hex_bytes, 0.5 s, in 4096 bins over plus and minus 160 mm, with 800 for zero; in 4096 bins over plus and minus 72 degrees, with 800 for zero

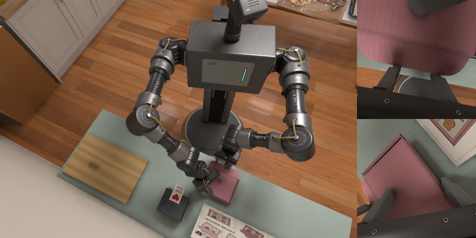R 91 1125 181, 40 90 -20, -76 20 -61, 92. L 153 1160 297, -11 97 -23, -90 0 44, 56. Base. Camera 1181, -6 90 43, 100 7 0

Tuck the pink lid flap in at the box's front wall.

80881979B8F198D8A721486580275E7EC8057EE7DE800800800
